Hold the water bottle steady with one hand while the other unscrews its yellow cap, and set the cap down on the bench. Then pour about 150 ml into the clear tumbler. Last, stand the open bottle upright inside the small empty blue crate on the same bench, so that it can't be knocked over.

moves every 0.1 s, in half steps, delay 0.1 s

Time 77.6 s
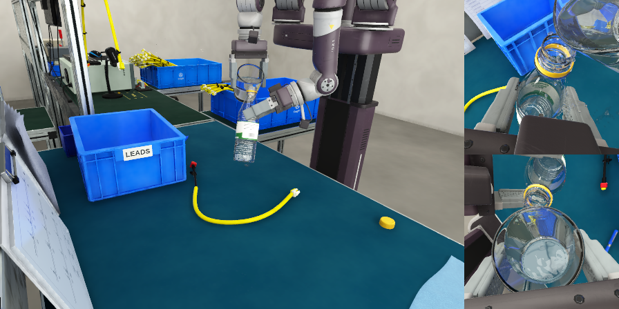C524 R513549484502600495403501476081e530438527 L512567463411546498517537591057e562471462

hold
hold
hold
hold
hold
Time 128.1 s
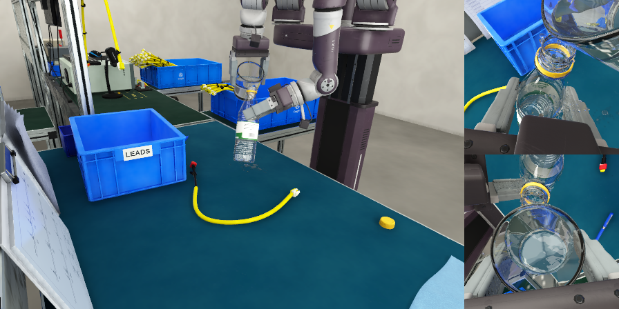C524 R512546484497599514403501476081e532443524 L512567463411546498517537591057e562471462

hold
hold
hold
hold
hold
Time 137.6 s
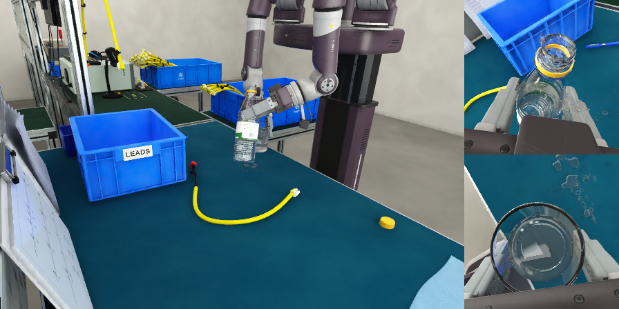C524 R526597504511588453402501479081e527479544 L512567463411546498517537591057e562471462

R502498502498500500513
R502500502
hold
hold
hold
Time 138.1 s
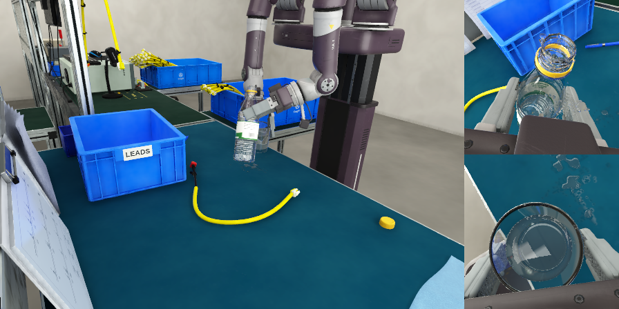C524 R526598504510587452402500479094e527480544 L512567463411546498517537591057e562471462

hold
hold
R500500502494498500500
R500502500488498498500
R500504500484500496500
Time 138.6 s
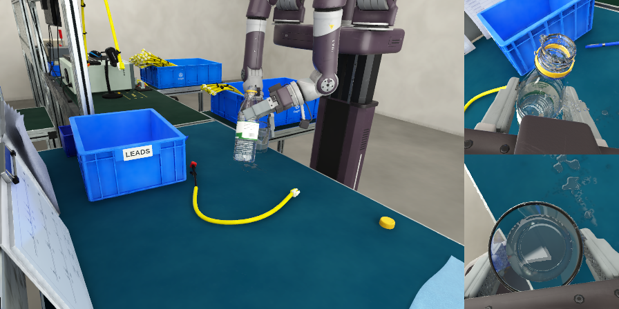C524 R526598504511586450402500478094e527480545 L512567463411546498517537591057e562471462

R500504498480500497500
R502504500478500495500
R502504500478498495500
R502504500482498496500
R500502500488500498500
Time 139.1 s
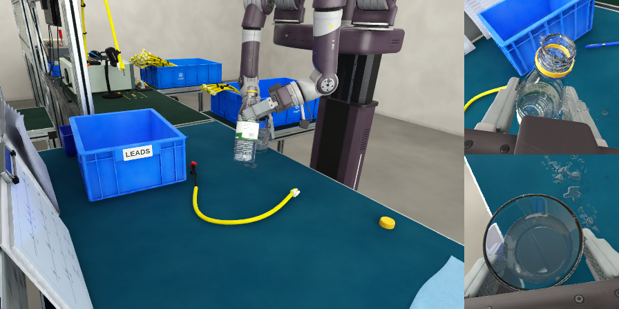C524 R526600503515575435403500477094e524488549 L512567463411546498517537591057e562471462

R500500502492500500500
hold
R502498502500500500500
hold
R500498500500500500460
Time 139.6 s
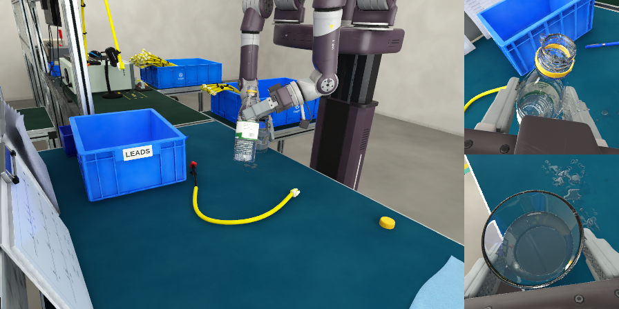C524 R526600503516572432403500477094e523491550 L512567463411546498517537591057e562471462

R500498500500500500460
R502498500500500500460
R502498498500500500490
R502498500500500500490
R500498500498500500490
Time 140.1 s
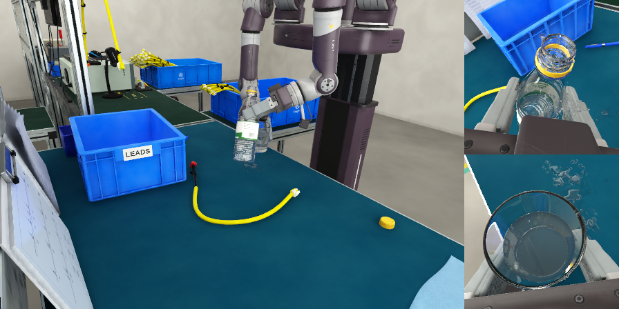C524 R526600503515572432403500478079e523491550 L512567463411546498517537591057e562471462

hold
hold
R500486500
R500472500
R502458500500500500500
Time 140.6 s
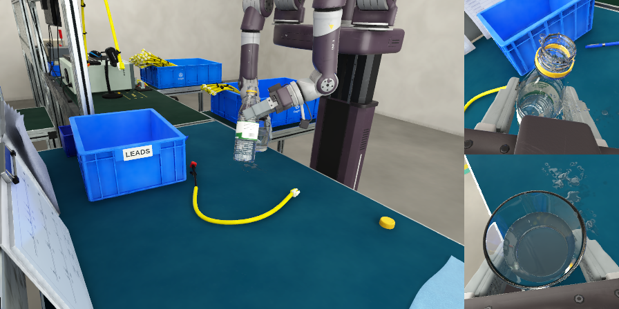C524 R526598503515572432403499478079e523490550 L512567463411546498517537591057e562471462

R500444498
R498434494
R496428492500500500500
R494426490506500500500
R492426488512498502500
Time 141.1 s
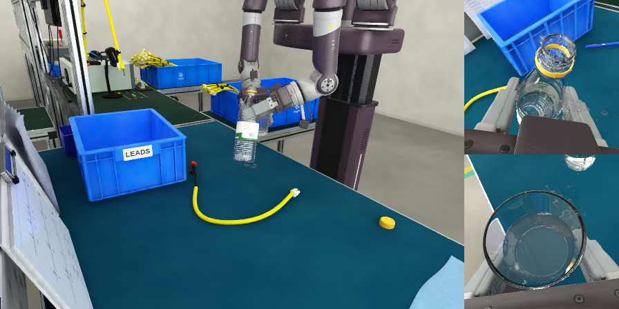C524 R525582501515573433402499478079e524475551 L512567463411546498517537591057e562471462

R490430486516498504500
R488434488518498506500
R488440488520498505500
R488446486520498505500
R486452486520500505500
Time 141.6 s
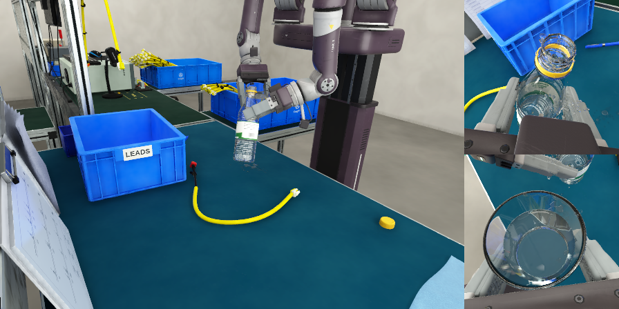C524 R521565498512584447403499476079e528453549 L512567463411546498517537591057e562471462

R486456486520500505500
R486460486520498505500
R486464484520498505500
R486468484520500503500
R486472484518500504500
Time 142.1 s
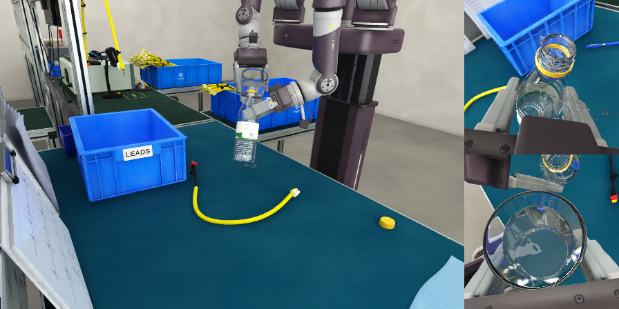C524 R517554494508593465403499475079e527439540 L512567463411546498517537591057e562471462

R488476484514498506500
R488482484512500506500
R488486484510500504500
R488488486508500502500
R490492488506500502500
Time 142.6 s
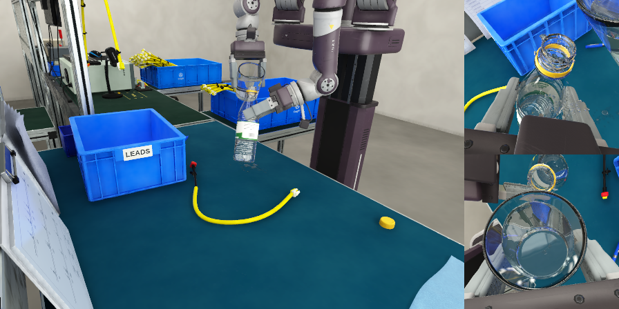C524 R513550489505597478403500475079e527434533 L512567463411546498517537591057e562471462

R494494490
R498494498500500502500
hold
hold
hold
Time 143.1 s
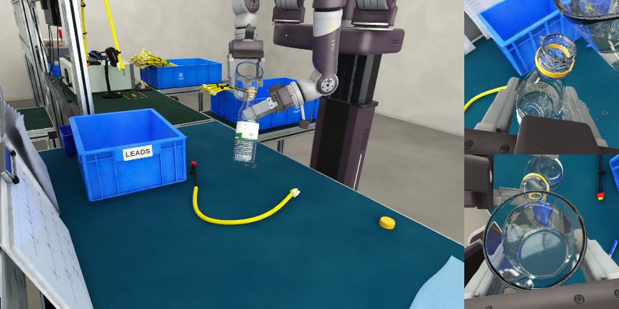C524 R512549487504598480403499475079e527435532 L512567463411546498517537591057e562471462

R500496502
hold
hold
hold
hold
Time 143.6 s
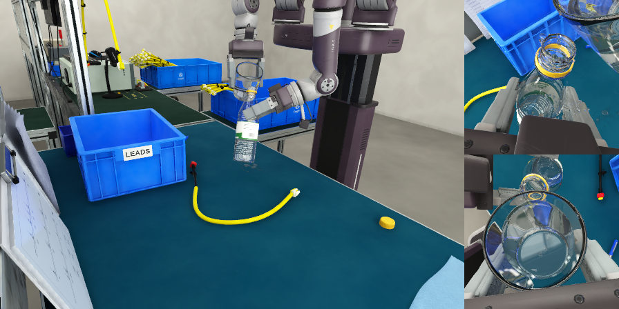C524 R512550487504598480403499475079e527435532 L512567463411546498517537591057e562471462

hold
hold
hold
hold
R502498502504500500500
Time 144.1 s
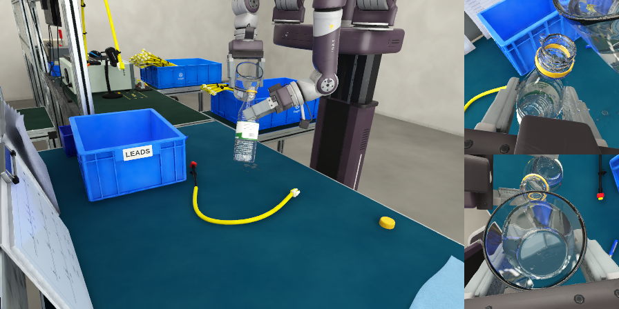C524 R512549487504598480403499475079e527435532 L512567463411546498517537591057e562471462

R500498502510502500500
R500496502510502502500
R500494502510500502500
R502492502510500502500
R502492502508500504500
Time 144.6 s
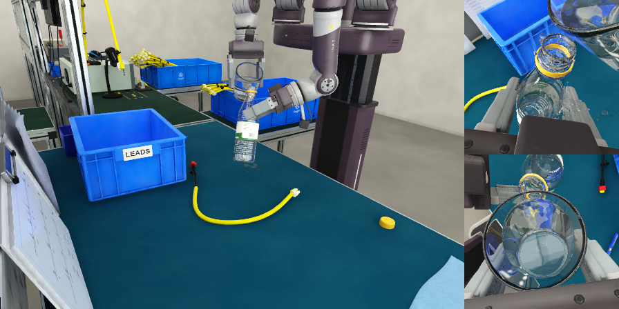C524 R512549486504599489403501475079e528436530 L512567463411546498517537591057e562471462

R500494504506500504500
R500494504504500502500
R500494504504500502500
hold
hold
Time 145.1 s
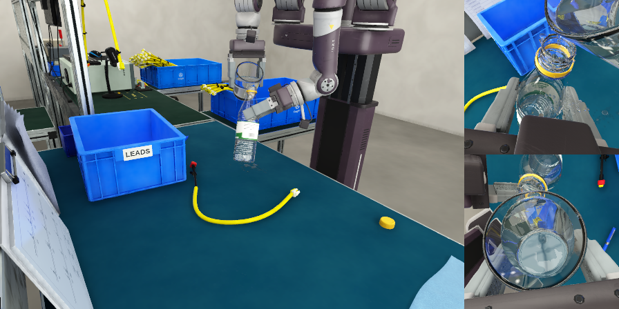C524 R512549486501600495403500475079e529437529 L512567463411546498517537591057e562471462

R502496504500500500500
hold
hold
R500494502500500500500
hold
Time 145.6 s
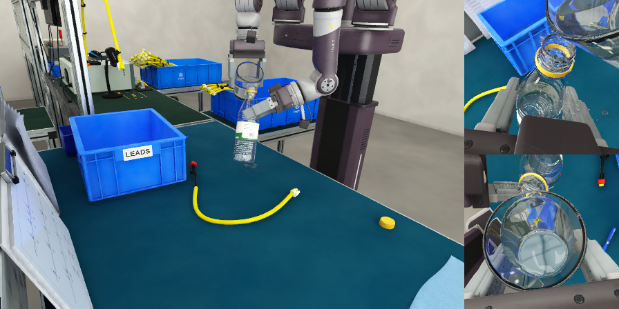C524 R512549487501600495403500475079e529437529 L512567463411546498517537591057e562471462

hold
hold
hold
hold
hold
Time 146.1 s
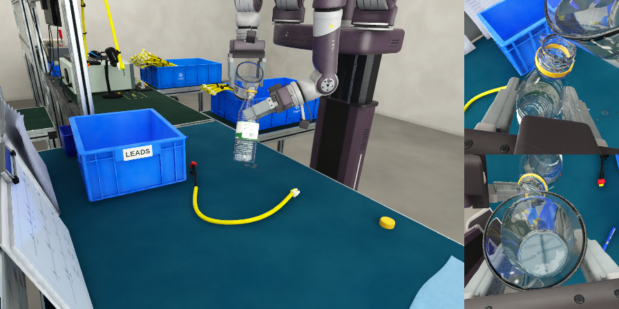C524 R512549486501600495403500475079e529437529 L512567463411546498517537591057e562471462

hold
R502496504
R502496504500500500500
hold
R500494504502500500500
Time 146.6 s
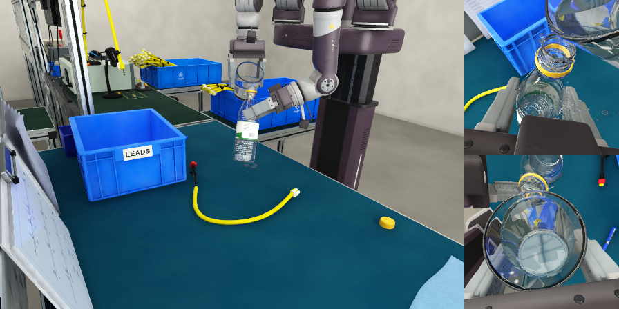C524 R512549487501600495403500475079e529437529 L512567463411546498517537591057e562471462

hold
hold
hold
hold
hold
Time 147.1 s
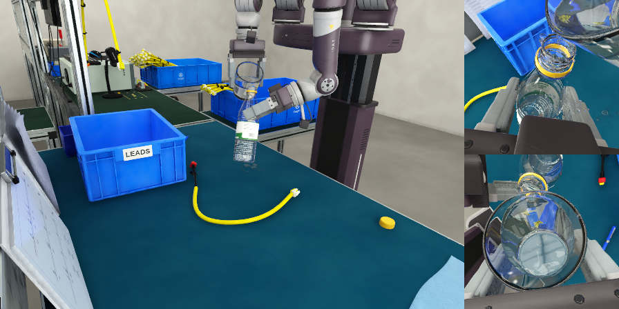C524 R512549487501600496403500475079e529438528 L512567463411546498517537591057e562471462

hold
hold
R502494504502500502500
hold
R500496502500500500500
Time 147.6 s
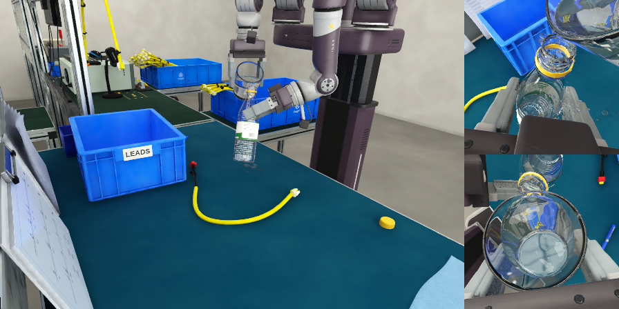C524 R512549487501600498403500475079e529438528 L512567463411546498517537591057e562471462

R500496502
hold
hold
hold
hold
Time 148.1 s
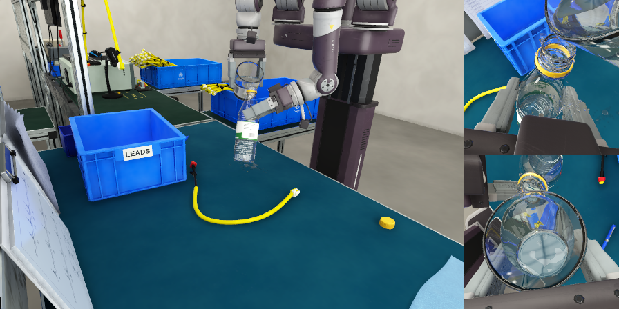C524 R512549487501600497403500475079e529438528 L512567463411546498517537591057e562471462

hold
hold
hold
hold
hold
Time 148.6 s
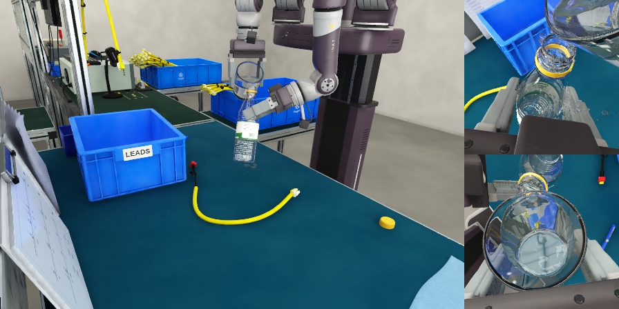C524 R512549487501600497403500475079e529438528 L512567463411546498517537591057e562471462

hold
hold
R500494504502500500500
hold
R502496504
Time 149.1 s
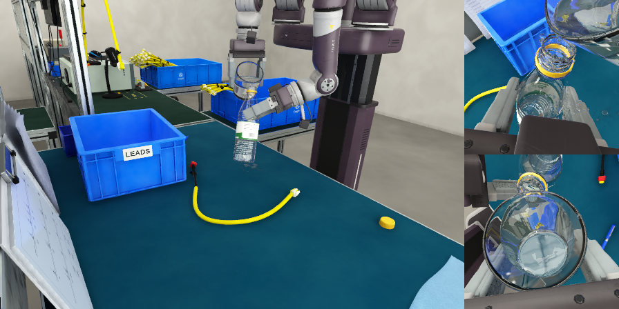C524 R512549487501600498403500475079e529438528 L512567463411546498517537591057e562471462

hold
hold
hold
hold
hold
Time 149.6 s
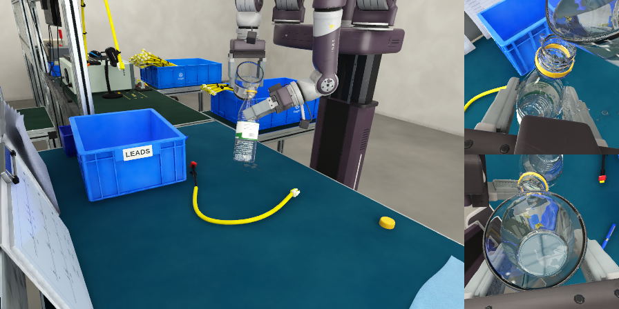C524 R512549487501600499403500475079e529438528 L512567463411546498517537591057e562471462

hold
hold
hold
hold
hold
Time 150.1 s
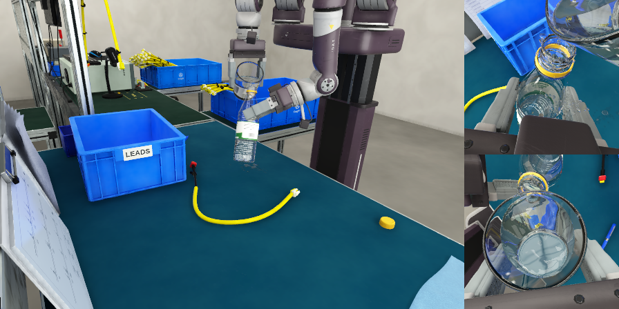C524 R512549487501600499403500475079e529438528 L512567463411546498517537591057e562471462

hold
R500494504500500502500
hold
hold
hold
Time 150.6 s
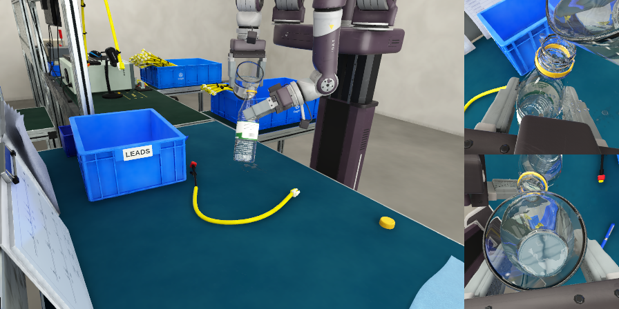C524 R512549487500600499403500475079e530438528 L512567463411546498517537591057e562471462

hold
hold
hold
R502496502502500500500
hold
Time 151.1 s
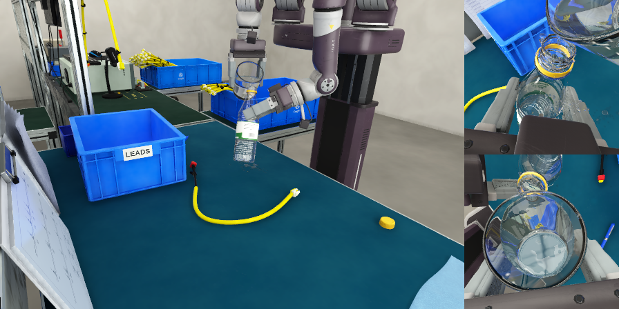C524 R512549487500600499403500475079e530438528 L512567463411546498517537591057e562471462

hold
R500494504
hold
hold
hold
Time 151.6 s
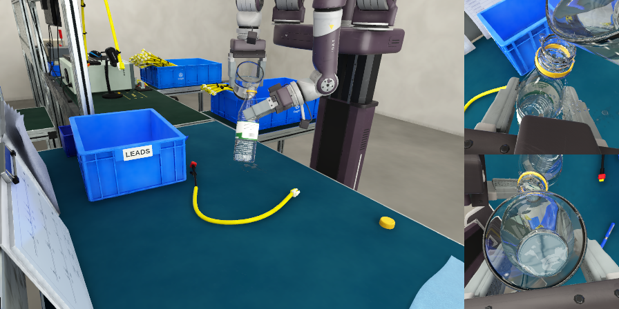C524 R512549487500600500403500475079e530438528 L512567463411546498517537591057e562471462

hold
hold
hold
hold
hold
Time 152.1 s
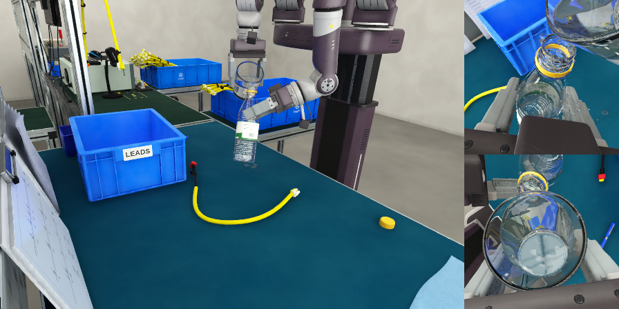C524 R512549487500600500403500475079e530438528 L512567463411546498517537591057e562471462

hold
hold
hold
R500496502
hold
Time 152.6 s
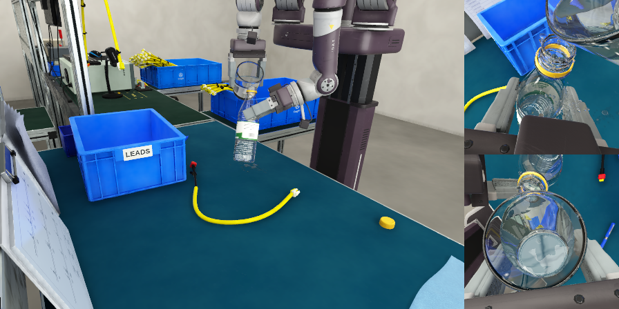C524 R512549487500600500403500475079e530438528 L512567463411546498517537591057e562471462

hold
hold
hold
hold
hold
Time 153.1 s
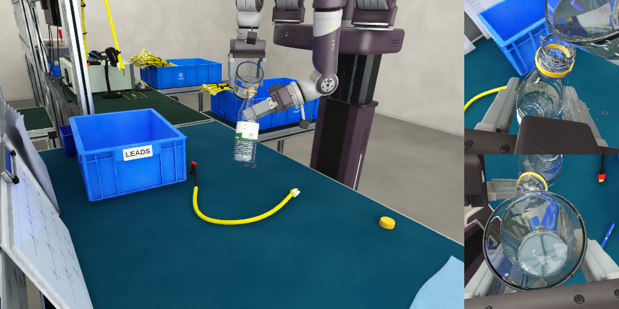C524 R512549487500600500403500475079e530438528 L512567463411546498517537591057e562471462

hold
hold
hold
hold
hold
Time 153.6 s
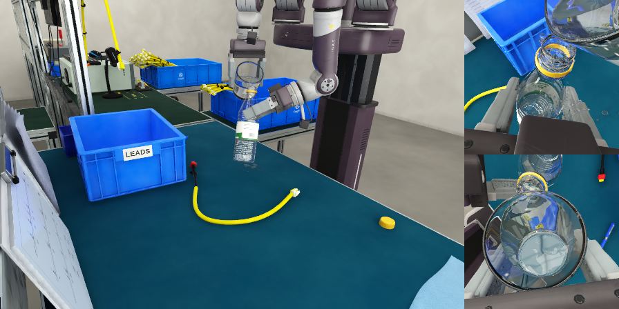C524 R512549487500600500403500475079e530438528 L512567463411546498517537591057e562471462

R500494504
R500494504502500500500
hold
hold
hold
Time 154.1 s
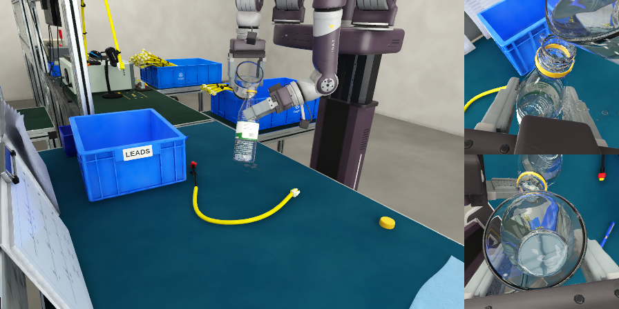C524 R511548487500600501403500475079e530439528 L512567463411546498517537591057e562471462

hold
hold
hold
hold
hold
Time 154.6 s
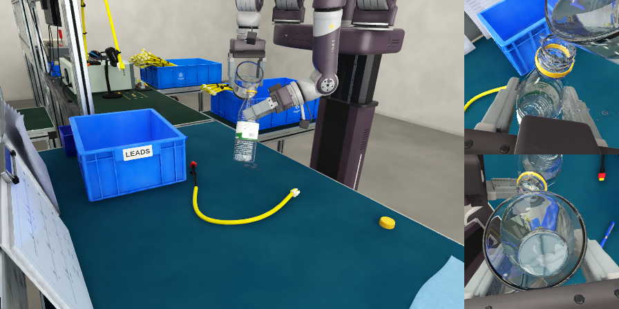C524 R511548487500600501403500475079e530438528 L512567463411546498517537591057e562471462

hold
hold
hold
hold
hold
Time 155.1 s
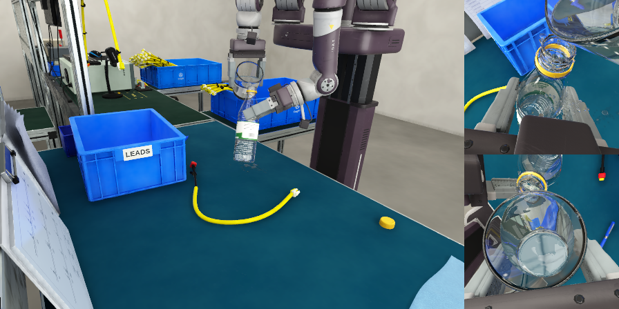C524 R511548487500600501403500475079e530438528 L512567463411546498517537591057e562471462

hold
hold
hold
R502494504500500502500
hold
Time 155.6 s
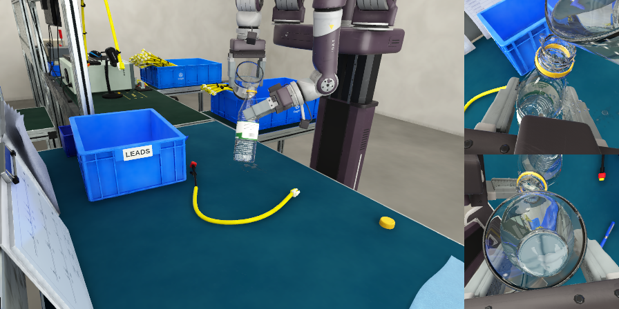C524 R511548487500600501403500475079e530438528 L512567463411546498517537591057e562471462

R500496504502500500500
R500496504
hold
hold
hold
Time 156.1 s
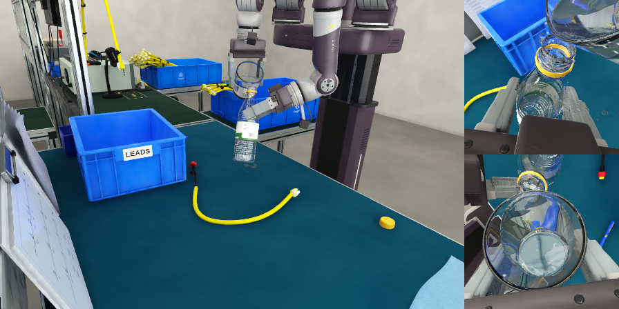C524 R512548487500600502403500475079e530439527 L512567463411546498517537591057e562471462

hold
hold
hold
hold
hold
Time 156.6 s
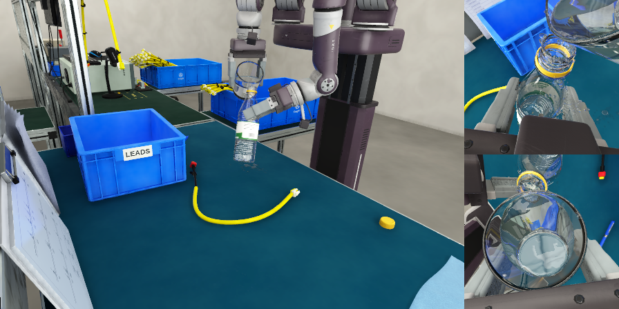C524 R512548487500600502403500475079e530439527 L512567463411546498517537591057e562471462

hold
hold
hold
hold
hold
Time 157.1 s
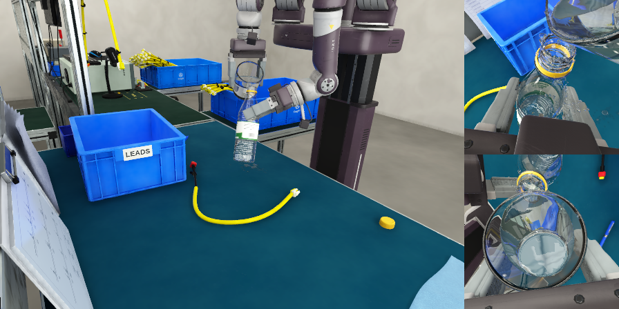C524 R512548487500600502403500475079e530439527 L512567463411546498517537591057e562471462

hold
hold
hold
hold
R500494502502500500500
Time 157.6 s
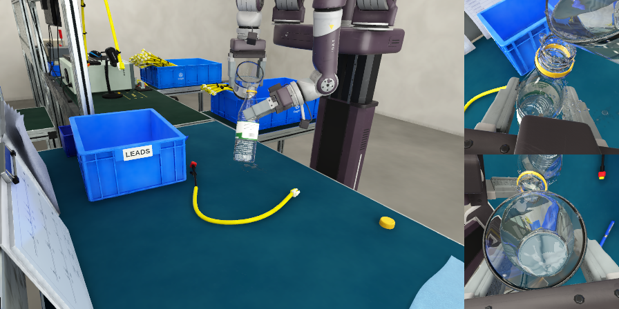C524 R512548487500600502403500475079e530439527 L512567463411546498517537591057e562471462

hold
R502496504
hold
hold
hold
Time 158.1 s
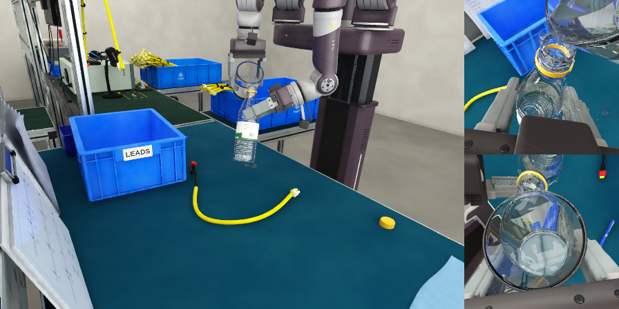C524 R512548487500600503403500475079e530439527 L512567463411546498517537591057e562471462

hold
hold
hold
hold
hold
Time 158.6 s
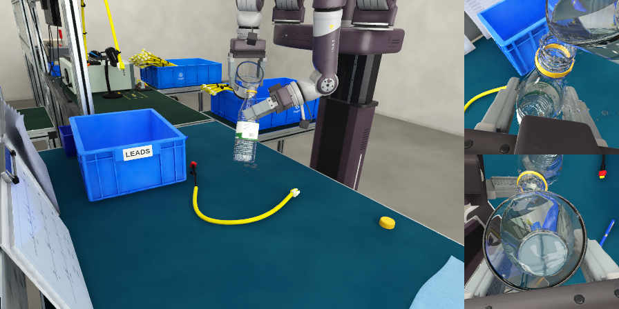C524 R512548487500600503403501475079e530439527 L512567463411546498517537591057e562471462

R500494504500500502500
hold
hold
hold
hold
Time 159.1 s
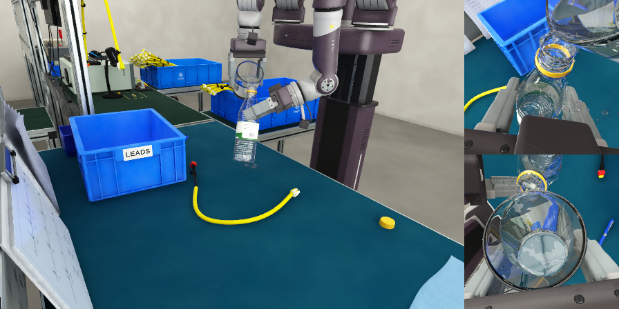C524 R511548487499600503403500475079e530439527 L512567463411546498517537591057e562471462

hold
hold
hold
hold
hold
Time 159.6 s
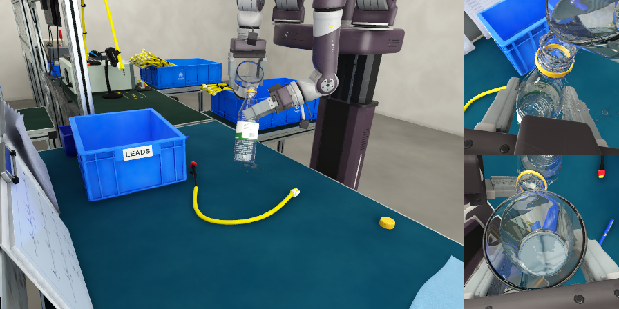C524 R511548487499600503403500475079e530439527 L512567463411546498517537591057e562471462

hold
hold
hold
hold
hold
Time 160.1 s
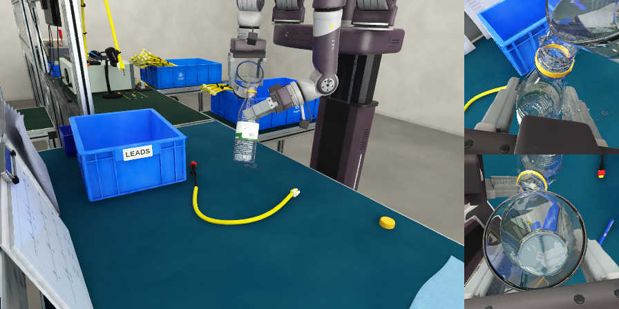C524 R511548487499600503403500475079e530439527 L512567463411546498517537591057e562471462

hold
hold
R502494502502500500500
hold
R500496502
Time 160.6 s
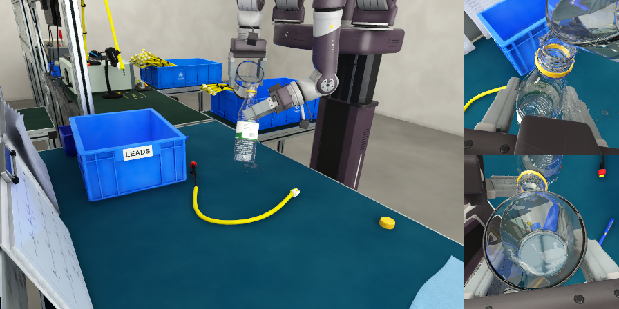C524 R512548487499600504403500475079e530439527 L512567463411546498517537591057e562471462

hold
hold
hold
hold
hold
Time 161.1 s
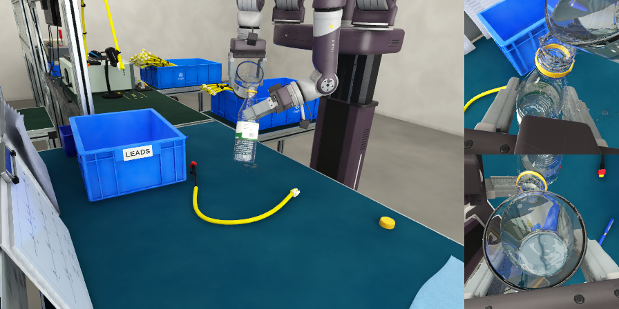C524 R511548487499600504403500475079e530439527 L512567463411546498517537591057e562471462

hold
hold
hold
hold
hold
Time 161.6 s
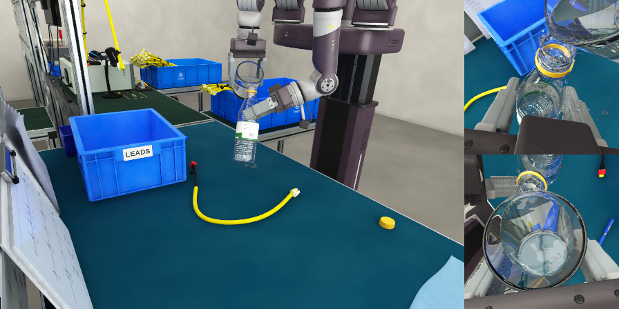C524 R511548487499600504403500475079e530439527 L512567463411546498517537591057e562471462

hold
hold
R502494504
hold
hold
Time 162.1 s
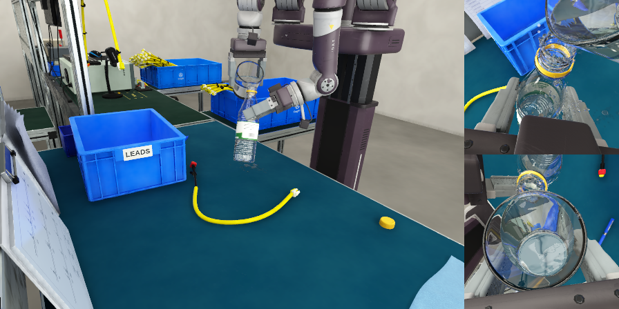C524 R512548487499600504403500475079e530439527 L512567463411546498517537591057e562471462

hold
hold
R500496504502500500500
hold
hold
